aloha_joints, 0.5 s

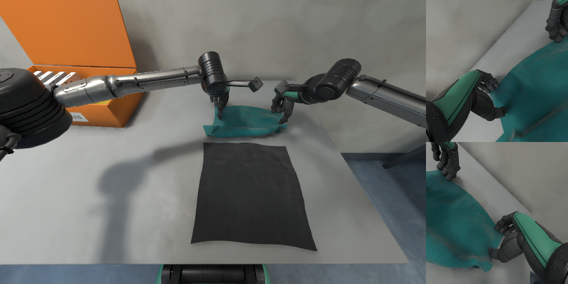R joints 83 65 -71 112 55 -66 47, 579 -236 15, 0 -1 -100, 100 8 0, 45, tips 15 17 124, 21 78 125, 4 78 125, -13 76 122, -28 78 110. L joints 101 21 -91 91 52 -70 65, 608 -32 15, 1 1 -100, -98 20 -1, 50, tips 15 -15 124, 21 -79 125, 4 -79 125, -13 -79 122, -28 -81 109. Torso joints 142. Base. Head 0 38. Camera 195 0 369, 60 0 -80, 0 -100 0
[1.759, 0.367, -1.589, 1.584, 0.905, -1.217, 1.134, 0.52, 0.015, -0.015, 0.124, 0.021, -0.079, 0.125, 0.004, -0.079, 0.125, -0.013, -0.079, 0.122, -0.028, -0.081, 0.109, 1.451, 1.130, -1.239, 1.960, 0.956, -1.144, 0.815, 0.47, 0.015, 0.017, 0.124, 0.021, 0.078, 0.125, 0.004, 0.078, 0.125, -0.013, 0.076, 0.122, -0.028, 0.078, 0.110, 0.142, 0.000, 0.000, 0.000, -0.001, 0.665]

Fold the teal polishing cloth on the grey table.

[1.757, 0.367, -1.593, 1.585, 0.897, -1.216, 1.139, 0.00, 0.018, -0.049, 0.116, 0.020, -0.059, 0.122, 0.004, -0.066, 0.123, -0.013, -0.069, 0.122, -0.028, -0.071, 0.109, 1.445, 1.130, -1.243, 1.958, 0.953, -1.139, 0.816, 0.19, 0.016, 0.033, 0.122, 0.021, 0.067, 0.124, 0.004, 0.071, 0.124, -0.013, 0.069, 0.122, -0.027, 0.071, 0.110, 0.142, 0.000, 0.000, 0.000, 0.001, 0.665]
